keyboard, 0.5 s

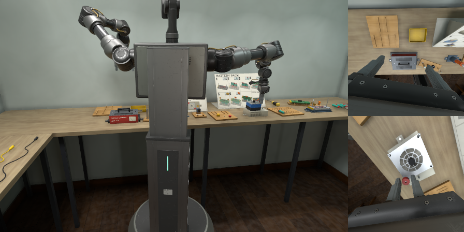R 644 442 1571, 1 100 -1, 15 1 99, 27. L -353 218 1612, 0 100 0, 100 0 -8, 110. Base. Camera 1356, 0 34 94, 100 0 0

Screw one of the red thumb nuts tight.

R> f1 x27
